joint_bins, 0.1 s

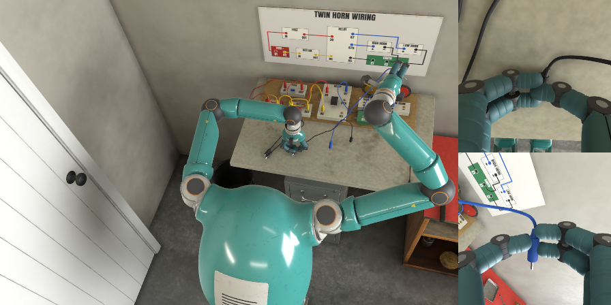R joints 141 100 -47 115 -109 93 -116, 489 -361 1339, 95 -17 -26, 21 -28 94, 3, tips 0 -12 129, 12 8 130, -12 9 131. L joints 126 38 -82 99 -80 85 -3, 454 -33 868, 1 0 -100, 0 -100 0, 0, tips 0 4 126, 12 0 128, -12 0 127. Torso joints 362. Base. Camera -509 -291 2340, 50 29 -82, 29 -94 -16

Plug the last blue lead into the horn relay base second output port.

129 127 128 127 128 129 127 0 128 128 128 128 128 128 128 128 128 128 128 128 128 128 128 128 0 128 128 128 128 128 128 128 128 128 128 128 128 128
